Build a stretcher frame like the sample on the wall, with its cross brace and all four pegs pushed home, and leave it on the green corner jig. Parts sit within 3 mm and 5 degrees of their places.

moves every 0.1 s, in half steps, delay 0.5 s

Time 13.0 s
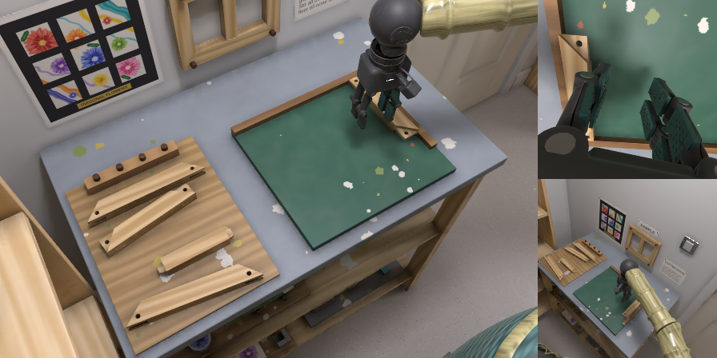C556 R548698420501600500404501471047e667630425

R372502461500542503500e367474483
R374502462499542502500e370478477
R377504462500540503500e373484472
R374504462502540501500e373488467
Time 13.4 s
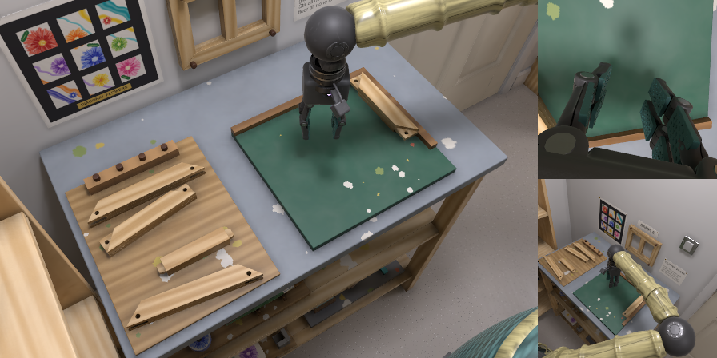C556 R521699411501600500400501501047e637619427

R374502462502540501500e375492461
R374502462500542503500e379498456
R374504462500542503500e380504452
R374504462502542501500e380508444
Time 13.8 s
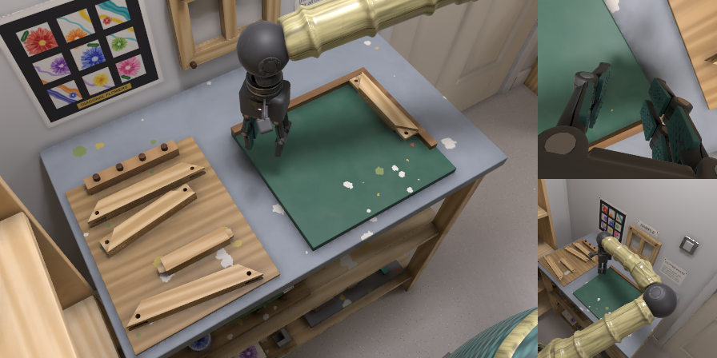C556 R494699403501600500405501531047e608613423

R375506461502540501500e384512440
R387512465500536503500e396520444
R403520473500532503500e412524450
R442530486500520503500e444522470
